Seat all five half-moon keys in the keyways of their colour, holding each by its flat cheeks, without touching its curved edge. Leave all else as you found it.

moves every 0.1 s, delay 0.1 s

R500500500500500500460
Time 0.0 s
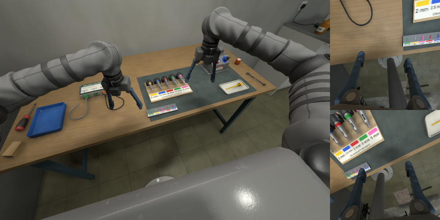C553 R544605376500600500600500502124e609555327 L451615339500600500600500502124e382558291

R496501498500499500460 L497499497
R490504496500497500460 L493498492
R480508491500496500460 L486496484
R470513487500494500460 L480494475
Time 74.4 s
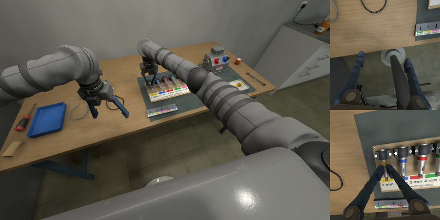C553 R473638405496600507593501537010e530573337 L438612323500600500600500502124e368554278

R500494500
R500490500
R499489496498501499500
R497493492495502498500
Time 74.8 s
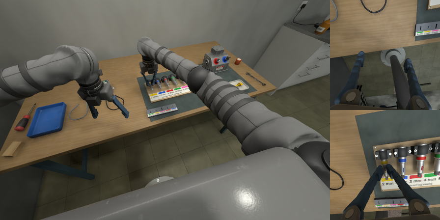C553 R473636404497600507593500537010e531572338 L438611323500600500600500502124e368554278

R495497488494503497500
R494499488494503497500
R496500492
R498502495
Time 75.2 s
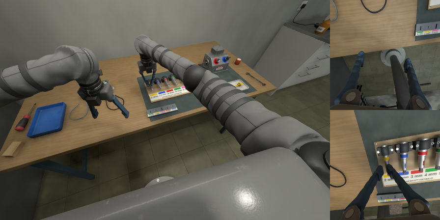C553 R471635401500600501594500534010e525569337 L438612323500600500600500502124e368554278

R499503499
R500505500
R500506501
R499506501
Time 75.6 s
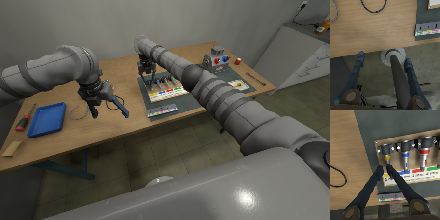C553 R471636401500600500594500534010e524569336 L438612323500600500600500502124e368554278

R500505501
R500502501
R500498500
R500495500
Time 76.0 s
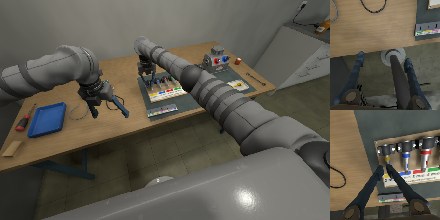C553 R471637401500600500594500534010e523569336 L438612323500600500600500502124e368554278

R500494500
hold
hold
hold
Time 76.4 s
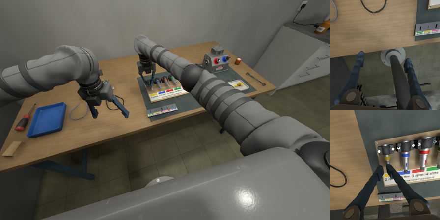C553 R471635401500600500594500534010e524569336 L438612323500600500600500502124e368554278

hold
R501493500
R502486501499500500540
R506474503499500500540
R511466504500500500540
